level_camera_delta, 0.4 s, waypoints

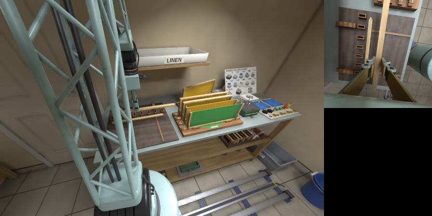R -175 440 586, -1 100 1, 25 1 -97, 20. Base. Head -106 37. Camera 629, 0 60 80, 100 0 0

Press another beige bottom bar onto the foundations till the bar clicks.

R583445503499500498489 B500500500
